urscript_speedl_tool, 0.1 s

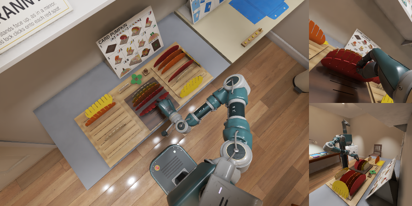R 30 954 270, -36 81 46, -46 -58 67, 0, tips 15 39 124, 23 50 126, 6 52 125, -10 43 55, -22 42 51. Base. Camera 1082, 1 96 28, 100 -1 0

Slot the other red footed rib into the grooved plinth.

speedl(in_tool([0.012, 0.071, 0.030, 0.70, -0.10, 0.00]), a=5)
rq_move(255)
set_thumb([0.000, 0.000, 0.000])
set_index([0.000, 0.000, 0.000])
set_middle([0.000, 0.000, 0.000])
set_ring([0.000, 0.000, 0.000])
set_little([0.000, 0.000, 0.000])
set_base([0.000, 0.000, 0.00])
